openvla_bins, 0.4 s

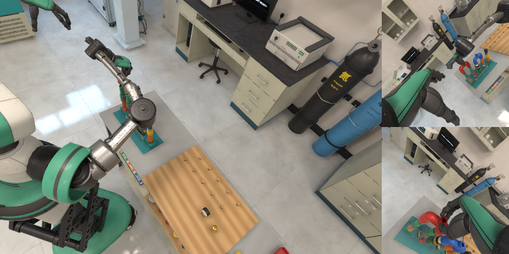R -339 -261 1049, -14 56 82, 74 -49 46, 15, tips 16 31 124, 24 61 125, 6 61 125, -10 43 56, -22 42 51. L -551 -395 836, -15 56 82, -91 24 -33, 96, tips 15 12 123, 21 -106 124, 4 -106 125, -13 -107 122, -28 -104 102. Base. Camera 1111, 15 -56 -82

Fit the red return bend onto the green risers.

126 131 133 129 129 128 0 128 128 128 128 128 128 128 128 128 128 128 128 128 128 128 128 128 128 128 128 128 255 128 128 128 128 128 128 128 128 128 128 128 128 128 128 128 128 128 128
